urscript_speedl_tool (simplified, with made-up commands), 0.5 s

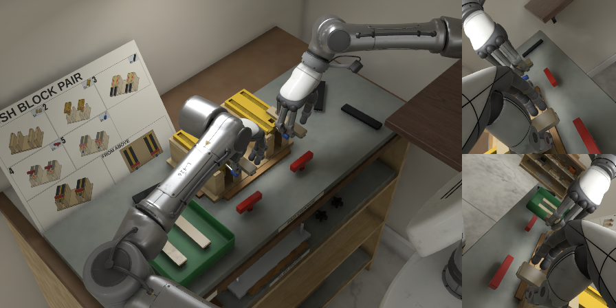R 146 990 991, 0 100 0, -73 0 -69, 35, tips 14 25 134, 26 76 135, 7 77 136, -11 43 71. L 24 993 872, 0 100 0, -72 0 -69, 34, tips 14 -25 134, 25 -76 136, 7 -76 136, -11 -43 71. Base. Camera 1127, -1 74 67, 100 1 0

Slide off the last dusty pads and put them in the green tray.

right: speedl(in_tool([0.002, -0.002, 0.003, 0.00, 0.00, 0.00]), a=5)
right: rq_move(191)
right: set_thumb([0.002, 0.011, 0.002])
right: set_index([0.000, -0.012, 0.000])
right: set_middle([0.000, -0.014, 0.000])
right: set_ring([0.000, 0.000, 0.000])
left: speedl(in_tool([0.000, 0.000, 0.000, 0.00, 0.00, 0.00]), a=5)
left: rq_move(194)
left: set_thumb([0.002, -0.011, 0.002])
left: set_index([0.000, 0.014, 0.000])
left: set_middle([0.000, 0.014, 0.000])
left: set_ring([0.000, 0.000, 0.000])
set_base([0.000, 0.000, 0.000])
